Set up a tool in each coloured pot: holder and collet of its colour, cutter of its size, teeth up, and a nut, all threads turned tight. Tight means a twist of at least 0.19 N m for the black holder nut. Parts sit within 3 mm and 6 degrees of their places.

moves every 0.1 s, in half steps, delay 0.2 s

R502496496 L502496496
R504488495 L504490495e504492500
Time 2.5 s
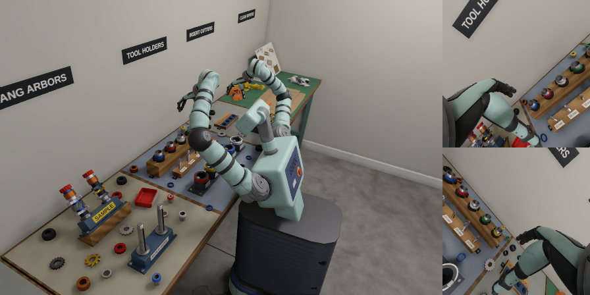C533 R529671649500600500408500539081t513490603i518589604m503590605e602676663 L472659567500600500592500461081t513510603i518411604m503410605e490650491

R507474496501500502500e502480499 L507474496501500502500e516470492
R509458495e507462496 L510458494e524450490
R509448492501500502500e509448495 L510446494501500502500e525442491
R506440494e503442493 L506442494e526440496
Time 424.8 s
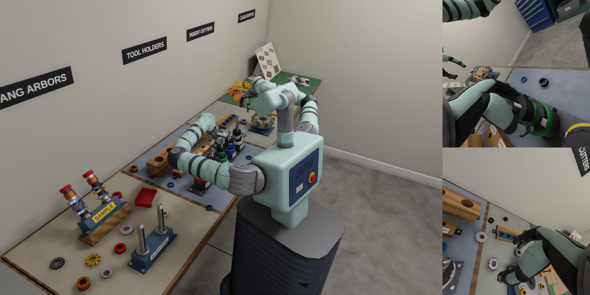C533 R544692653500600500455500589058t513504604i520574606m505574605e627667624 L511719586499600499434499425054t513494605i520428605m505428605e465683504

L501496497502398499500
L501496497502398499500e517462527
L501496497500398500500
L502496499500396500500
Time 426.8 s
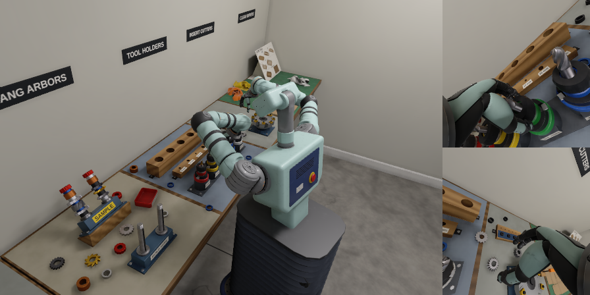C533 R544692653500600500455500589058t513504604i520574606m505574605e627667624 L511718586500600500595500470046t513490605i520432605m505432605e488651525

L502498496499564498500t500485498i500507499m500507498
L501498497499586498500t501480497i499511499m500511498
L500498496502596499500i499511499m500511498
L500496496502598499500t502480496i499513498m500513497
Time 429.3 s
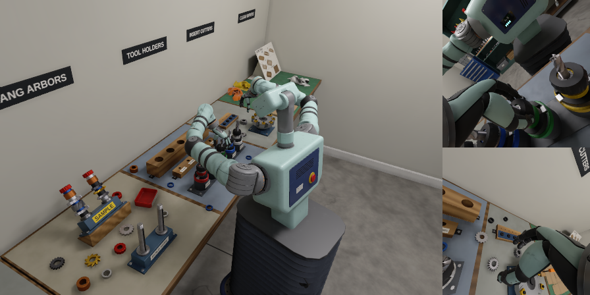C533 R544692653500600500455500589058t513504604i520574606m505574605e627667624 L511718585501600500405501532040t521487604i520436605m505433606e482680524

L501470497499476503500t499501500i499498500m500497500
L500464496499468503500t498505500i500494500m500494500
L500462496500464500500t496507500i500492500m500494500
L500462496500464500500t494506500
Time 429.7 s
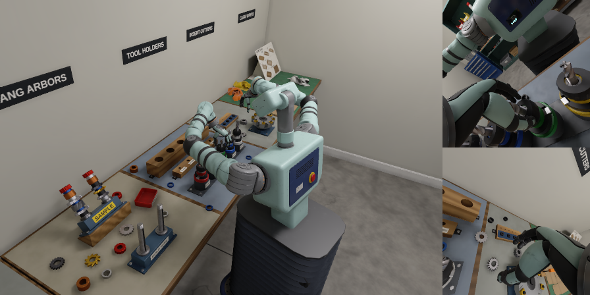C533 R544692653500600500455500589058t513504604i520574606m505574605e627667624 L512714586500600500402500522043t521489604i520434605m505431606e480678523

L500464496500468500500t494504500i500496500
L500462493502474499500
L502444477502484499500
L505424462
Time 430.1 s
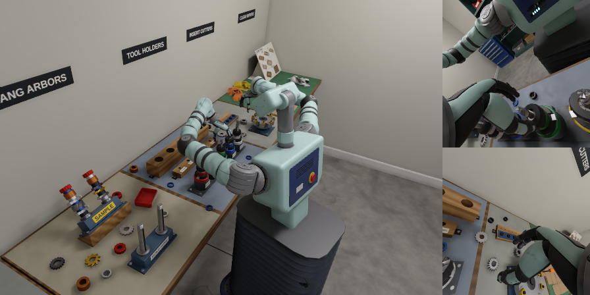C533 R544692653500600500455500589058t513504604i520574606m505574605e627667624 L512705586500600500400500493057t515495605i520426605m505426606e473674516

L507412454t499500500
L507412454
L506428461
L504448472
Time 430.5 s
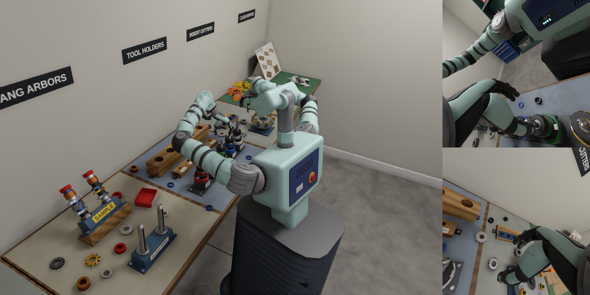C533 R544692653500600500455500589058t513504604i520574606m505574605e627667624 L513689578500600501401500488058t513496605i520426605m505426606e469664510

L502472485
hold
hold
hold
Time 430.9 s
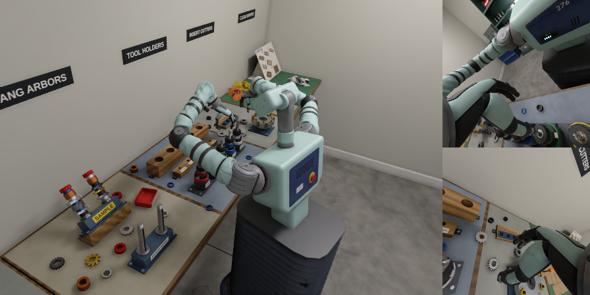C533 R544692653500600500455500589058t513504604i520574606m505574605e627667624 L513680573500600501401500488058t513496605i520426605m505426606e468660508

hold
hold
L500498496
hold
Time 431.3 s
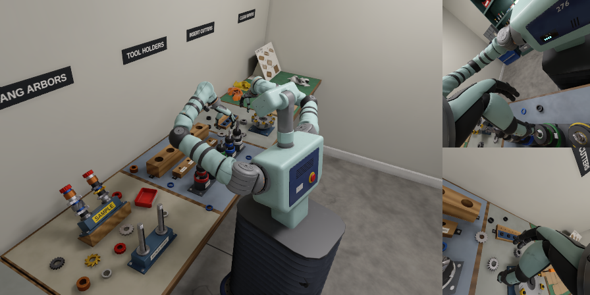C533 R544692653500600500455500589058t513504604i520574606m505574605e627667624 L513680573500600500401500488058t513496605i520426605m505426606e468660508

hold
L500496496
hold
hold
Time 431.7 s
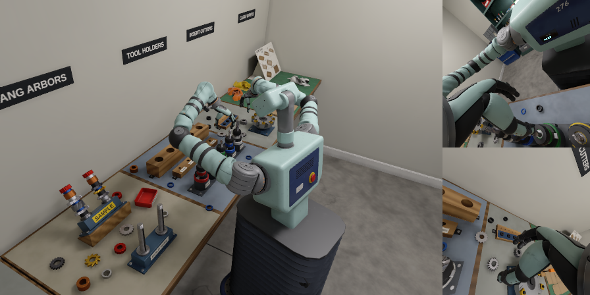C533 R544692653500600500455500589058t513504604i520574606m505574605e627667624 L513680573500600500401500489058t513496605i520426605m505426606e468660508

done
